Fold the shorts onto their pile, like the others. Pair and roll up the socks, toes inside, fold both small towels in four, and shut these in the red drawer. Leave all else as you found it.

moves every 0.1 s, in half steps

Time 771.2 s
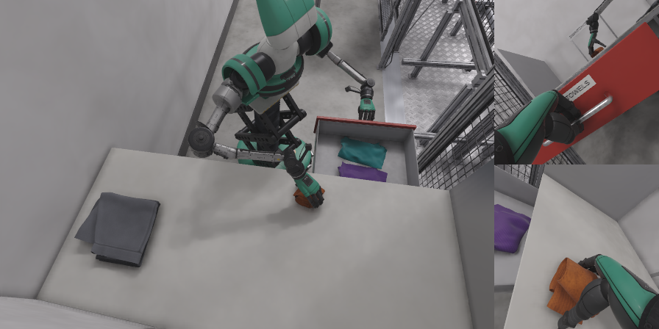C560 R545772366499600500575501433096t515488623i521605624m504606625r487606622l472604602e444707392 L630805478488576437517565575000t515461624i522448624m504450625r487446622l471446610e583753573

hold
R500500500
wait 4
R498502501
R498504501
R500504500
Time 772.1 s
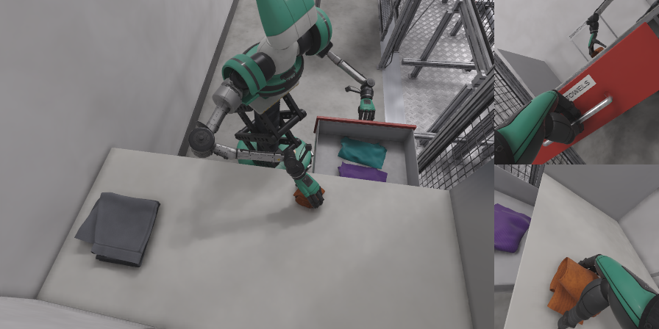C560 R545773366499600500575501433096t515488623i521605624m504606625r487606622l472604602e444707392 L630805478488576437517565575000t515461624i522448624m504450625r487446622l471446610e583753573

R500502500
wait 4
R500500500
R500502500
R500504500
hold
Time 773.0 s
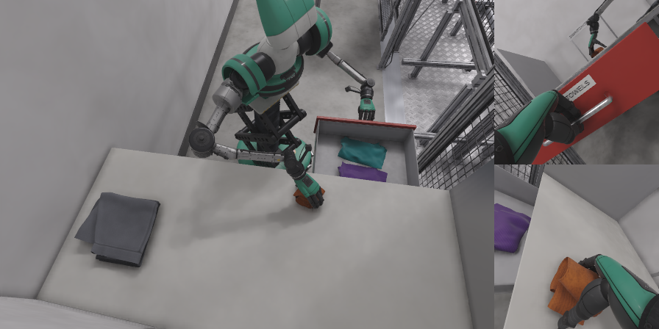C560 R545773366499600500575500433096t515488623i521605624m504606625r487606622l472604602e444707392 L630805478488576437517565575000t515461624i522448624m504450625r487446622l471446610e583753573

R498504501
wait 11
Li499510495
Rm500499500
Li499510496
Lm500503498
Li498509496
hold
Rm500499501 Li498510496l503508497
Li499511496
hold
hold
Li498510495
hold
hold
Li499511495
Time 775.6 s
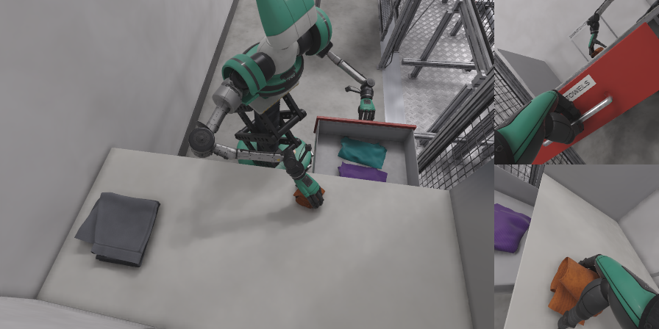C560 R545773366500600499575500434096t515488623i521605624m504606625r487606622l472604602e444707392 L630805478488576437516565575000t515461624i522448624m504450625r487446622l471446610e583753573

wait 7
Li499510496
hold
Rt500510501i500492501m500494500r500494500l500496502
Rt500516501i500487501m500489500r500489500l500492504
Rt500515501i500486500m500488500r500488500
Rt500513500i500489500m500487500r500488500l500495503
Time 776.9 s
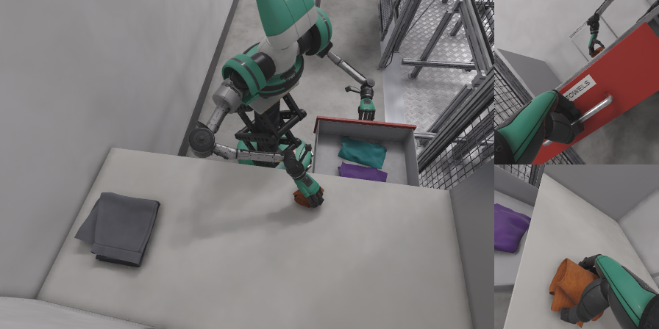C560 R545773366500600499575500434079t515502624i521593625m504600625r487596622l472597606e444707392 L630805478488576437516565575000t515461624i522448625m504450625r487446622l471446610e583753573

Rt500513500i500488500m500487500r500488500l501494503 Lm501502499
R497502500t500514500i500487500m500487500r500488500l501492503
Rt500514500i500488500m500488501r500488500l500489502 Lt503465481
Rt500511500i500488500m500488501r500488500l500489501
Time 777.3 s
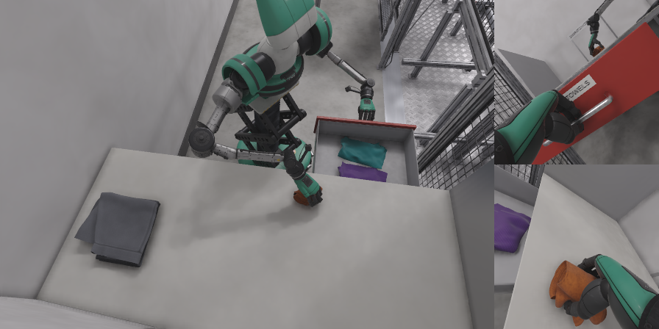C560 R545773366500600500575500434051t515516624i521580625m504584625r487581622l473588609e444707392 L630805478488576437516565575000t515461624i522448625m505450625r487446622l471446610e583753573

Rt500509500i500488500m500488500r500488500l500489500
Rt500508500i500490500m500488500r500489500l500489500 Lm500502499
R498502501t500502500i500495500m500490500r500495500l500489500
Rt500503500i500496500m500495500r500497500l500496500
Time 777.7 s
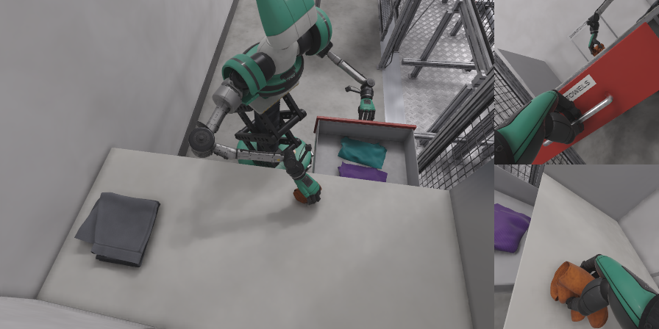C560 R545773366499600500575500433032t515523625i521569626m504571625r487569622l472575609e444707392 L630805478488576437516565575000t515461624i522448625m505450625r487446622l472446610e583753573

Rt501501500i500498500m500500499r500497500l500495500
Rt502516496i500490498m500497499r500494500l500493500
Rt503530490i499483495m500492498
Rt503533487i499481494m500490497r500496500
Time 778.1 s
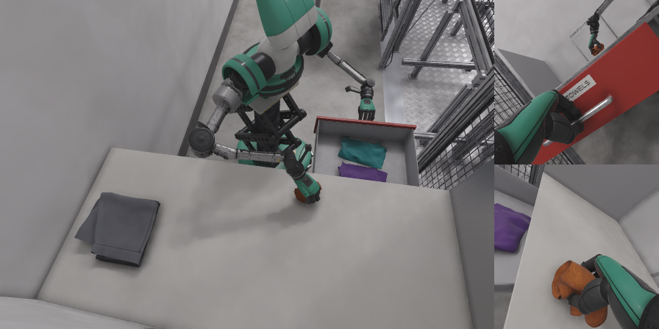C560 R545773366499600500575500433015t516534622i521562624m504566624r487564622l472565610e444707392 L630805478488576437516565575000t515461624i522448625m505450625r487446622l472446610e583753573

Rt502520492i500487496m500493498r500496500l500497500
Rt501509498i500492498m500497500l500497500
Rt500501500i500495499m500499500r500496499l500497500
R500502500t499494502i500499500m500500501r501496499l500497500
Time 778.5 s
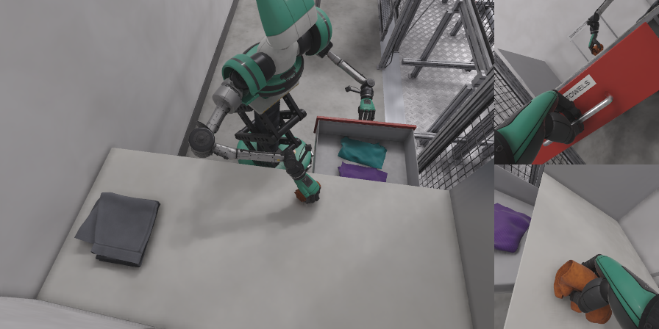C560 R545773366499600500575501434012t516536622i521562625m504563624r487561622l472562610e444707392 L630805478488576437516565575000t515461624i522448625m505450625r487446622l472446610e583753573

Rt499494502r501496499
Ri500500501l500498500
hold
hold
Ri500499500r500499500
Rt500501500r500498500l500499500
R498502501 Ll503508497
Rm500499500
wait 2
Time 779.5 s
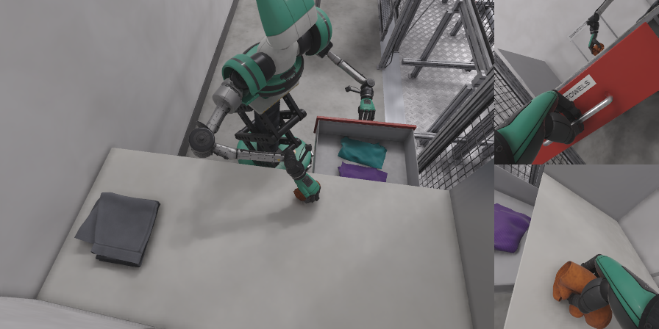C560 R545773366499600500575500433018t515529624i521561625m504563625r488557622l472558609e444707392 L630805478488576437516565575000t515460624i521448625m505450625r487446622l472445610e583753573

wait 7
Li498511495
hold
hold
hold
hold
Rt501510497i500495498m500497499
Rt502523492i499488496m500494498
Rt504534485i499482493m501491496 Lr500503499
Rt504534483i499481492m501491496
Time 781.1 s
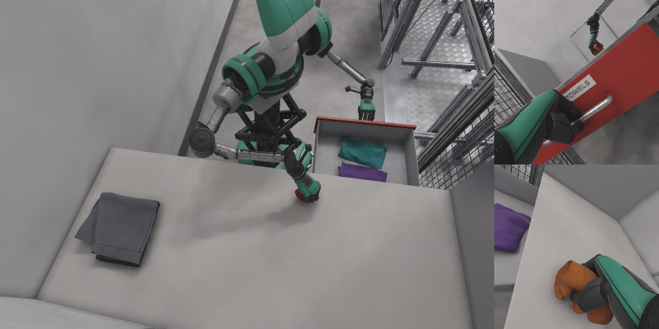C560 R545773366499600500575501434008t515537622i521559625m504560624r488558622l472558610e444707392 L630805478488576437516565575000t515460624i521448625m505450625r486446622l472445610e583753573

Ri499481492r500498500
Ri499480492l500499500
Rt505531484m500491497r500497499l500498500
Rt505532484i500479492
Rr500496499
R499502498i501478491m500490496l501499500
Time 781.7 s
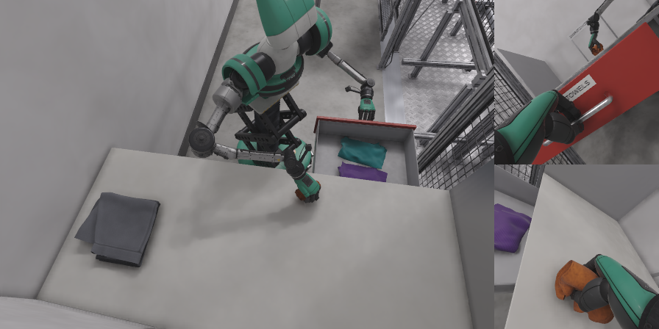C560 R545773367499600500575500434007t514537622i517559625m504560625r487557622l472557610e444707392 L630805478488576437516565575000t515460624i521448625m505450625r486447622l472445610e583753573

Rt506533483r500496499l501498500
Rm501490496
hold
R499500498 Ll502508497
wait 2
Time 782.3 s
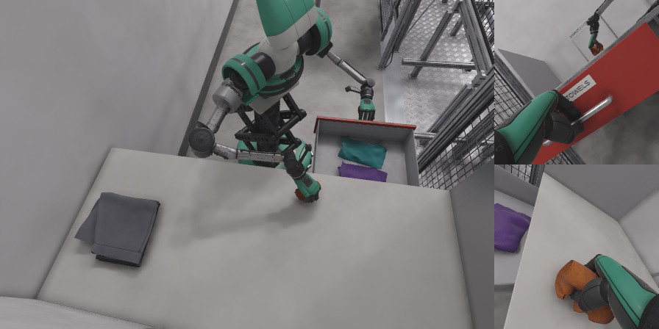C560 R545773366499600500575501434006t515537623i516558625m504559624r487556622l473555610e444707392 L630805478488576437516565575000t515461624i521448625m505450625r486447622l471446610e583753573

Rr501497499
R500498500
R500494500499500498500
R501486502497498497500m500490496
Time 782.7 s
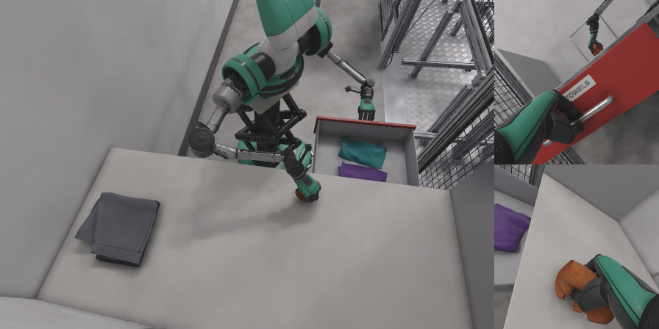C560 R545773366500600499575500434006t515537623i516558625m504559624r487556622l473555610e444707392 L630805478488576437517565575000t515461624i521448625m505450625r486447622l471446610e583753573

R503476503496498495500
R504466505496498493500t505534483r500497499
R505460506496498493500
R504460505495498494500i504478491
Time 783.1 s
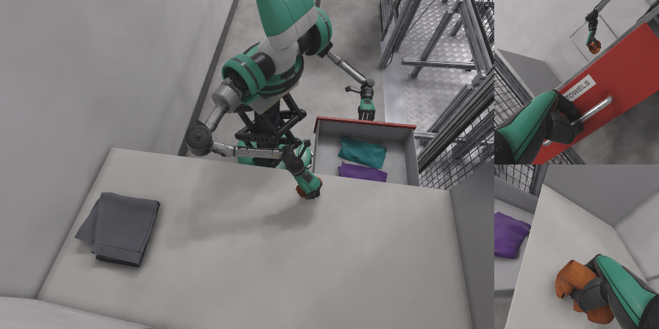C560 R546766367504600497576495435006t515538623i516559625m503558625r487556622l473555610e442705393 L630805478488576437517565575000t515461624i521448625m505450625r486447622l471446610e583753573

R504460505495498494500r501496499l500499500
R505460503493498492500i504477491
R504464505495498494500t505534482m501489495
R503468503496498495500
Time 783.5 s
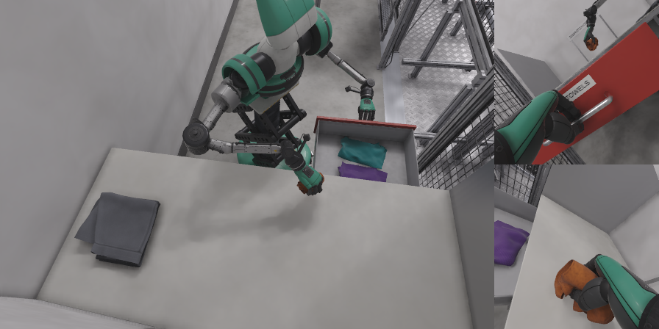C560 R547758368508599493576489437006t516538623i519559626m504558625r487555622l472554610e440704394 L630805478488576437517565575000t515461624i521448625m505450625r486447622l471446610e583753573

R503476503498498494500i501476490l500499499
R503482503 Lr501503499
R501490502499500498500t504535482r500496499 Ll503508497
Rl500499500
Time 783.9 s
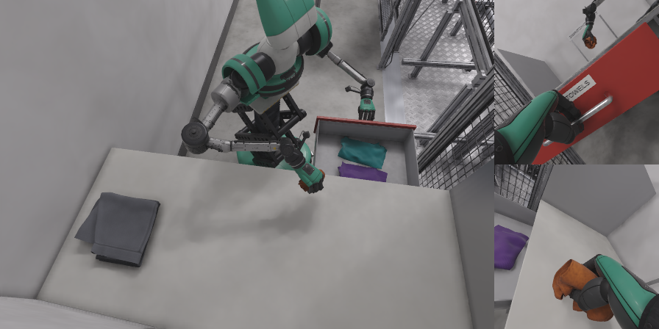C560 R548755368511599491577486437006t518537623i524558626m504558625r487555623l472554609e439703394 L630805478488576437517565575000t515461624i521448625m505450625r487447622l471446610e583753573

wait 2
Rm501488495
Lr501504498
Rt503536481
R504498507499504498500
R511498519499508498500 Lr500503499
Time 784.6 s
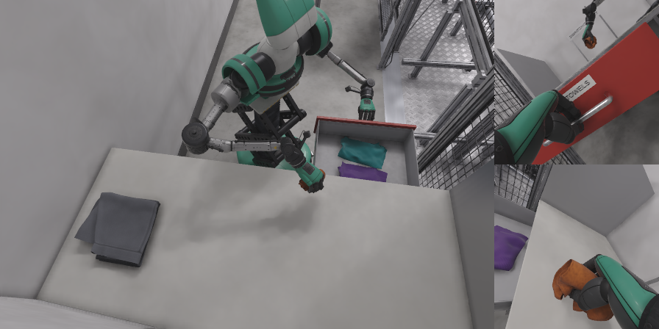C560 R548755369511599491575486436006t518537623i524557626m504558625r487554623l472553609e439703394 L630805478488576437516564575000t515461624i521448625m505450625r487447622l472446610e583753573

R521500537497514497500
R529502552496518498500
R534502561495522497500
R537500561495524497500
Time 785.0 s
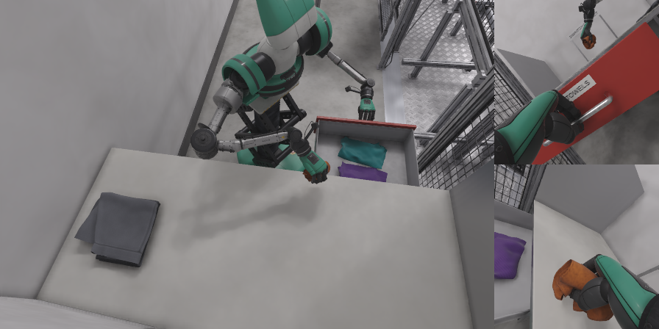C560 R555755379512598486566482427006t517537623i524557626m504558625r487554623l472553609e446707391 L630805478488576437516565575000t515461624i521448625m505450625r486447622l472446610e583753573

R538500560495526497500r501496499e579528472
R537500558493528495500
R536500557493528495500
R533502553495528497500
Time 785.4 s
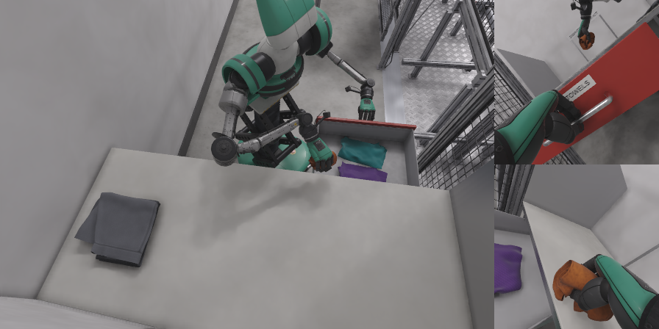C560 R562755391512597480549477416006t516537623i524557626m504558625r487554623l472553609e464714386 L630805478488576437517564575000t515461624i521448625m505450625r486447622l472446610e583753573

R531502545493530498500r501492496
R528502539493530498500 Lr501504498
R526506536492528499500
R524512534492528499500e593512513
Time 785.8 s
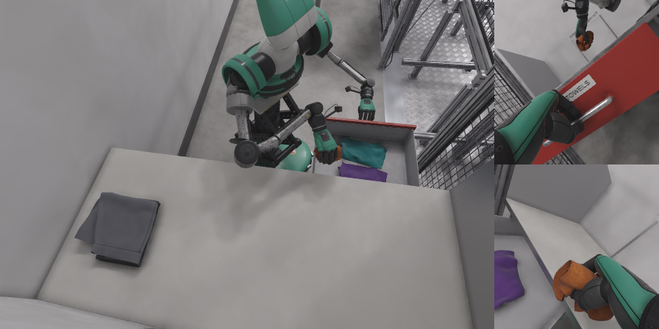C560 R568756399508596473531472409005t515537623i524557626m504558625r487553622l472553609e483721386 L630805478488576437517564575000t515461624i521448625m505450625r486447622l472446610e583753573

R526518536493524498500e598458503
R522520529492522499500e601400498
R517520520490524501500e603388509
R516524518492526499500e600410527
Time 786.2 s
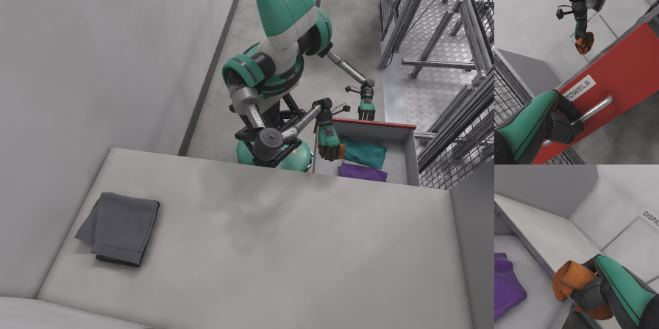C560 R572760403505594467517466407005t515537623i524557626m504558626r487553622l472553609e504706387 L630805478488576437517564575000t515461624i521448625m505450625r486447622l472446610e583753573

R518532521492528499500l500499500e596438541
R517536520492530499500e591460551 Ll502508497
R516538518492530499500e581478554
R513540515492528499500e568494552
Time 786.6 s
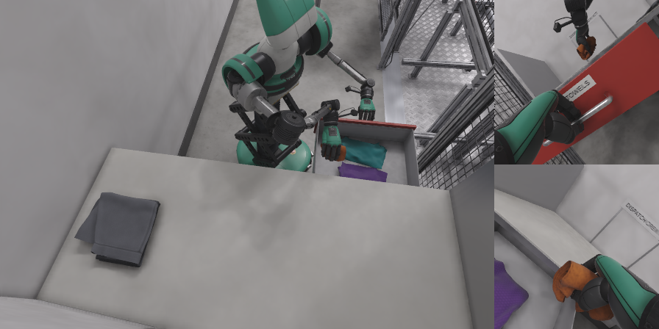C560 R576769407497591459496459409005t514537623i524557626m504559626r487553622l472552609e523697397 L630805478488576437517565575000t515461624i521448625m505450625r486447622l471446610e583753573

R512540511492528499500e559506550 Lt503466482i499510496
R507550508492526499500e546524545
R505558506490522501500e539538543 Lt503465481
R505566503491518502500e532548541
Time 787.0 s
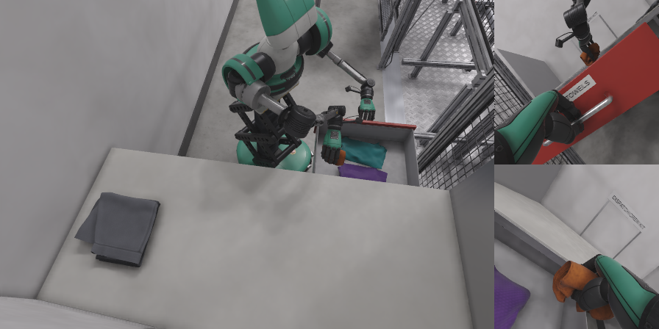C560 R577780408490588454480453414005t513537623i524557626m504559626r487553622l472552609e533701407 L630805478488576437517564575000t515461624i522448625m505450625r486447622l471446609e583753573

R503568503494516502500e524554537
R501560502493514501500
R501552502494512500500
R500542500497508500500
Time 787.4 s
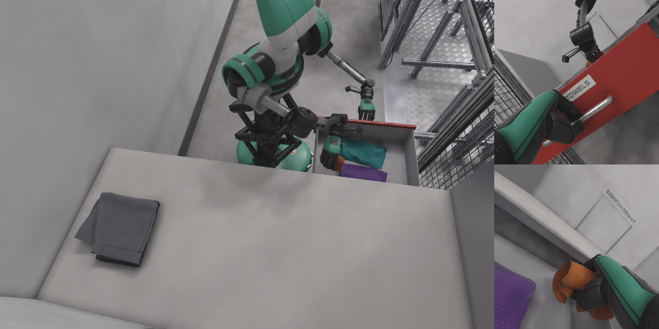C560 R578792408484586452473449418005t513537623i524557626m504559626r487553622l472552609e537712414 L630805478488576437517564575000t515461624i522448625m505450625r486447622l471446610e583753573

R500528500497506500500
R500514500
hold
Ll503508497
hold
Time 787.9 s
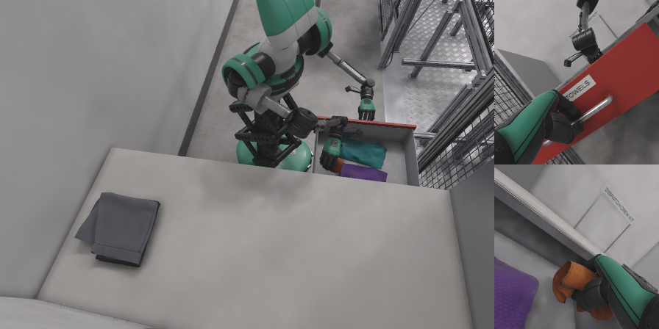C560 R578795408483586451471448419005t513537623i524557626m504559626r487553622l472552609e538716416 L630805478488576437517565575000t516461624i522448625m505450625r486447622l472446610e583753573

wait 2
R498500501
R498504501
R500508500 Lm500501499
R500510500e496514501
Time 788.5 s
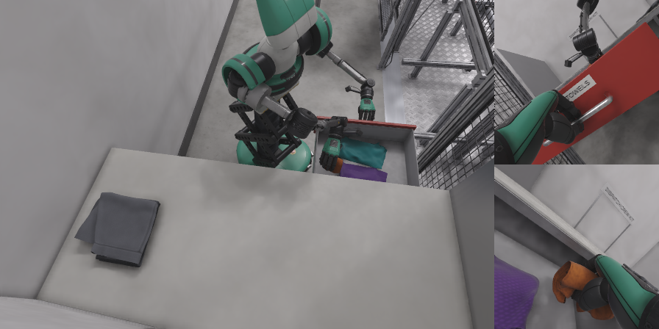C560 R578796408483586451471448419005t513537623i524557626m504559626r487553622l472552609e538717416 L630805478488576437517565575000t516461624i522448625m505450625r486447622l472446610e583753573

R500510500e494516500
R499510498e496516501
R500510500e497512503
R500510500e497512503 Ll502508497
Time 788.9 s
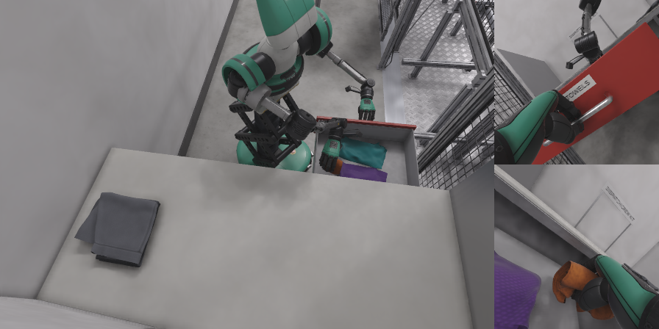C560 R578798408483586451471448419005t513537623i524557626m504559626r487553622l472552609e537720417 L630805478488576437517564575000t516461624i522448625m505449625r486447622l472446610e583753573

R498512501e498514504
R497512500e497514503
R499510498e497514503
R500510500e498514504
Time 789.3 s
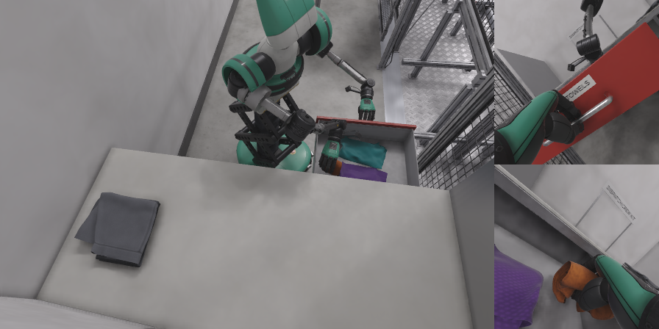C560 R578801408483586451471448419005t513537623i524557626m504559626r487553622l472552609e536722417 L630805478488576437517565575000t515461624i522448625m505450625r486447622l471446610e583753573

R500510500e497514505 Ll503508497
R500510500e497514505
R499510498i495478490e498514504
R498512501e498516504
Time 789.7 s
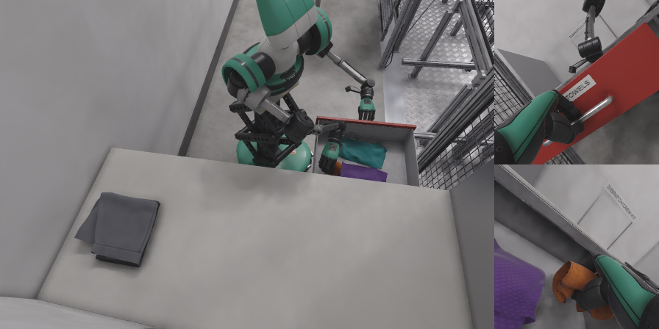C560 R578803408483586451471448419005t513537623i524557626m504559626r487553622l472552609e536725418 L630805478488576437517565575000t516461624i522448625m505449625r486447622l472446610e583753573

R498510501e498516504
R498510501498500501500i497477489e497514505
R499510498e495514507
R500512500e495514507
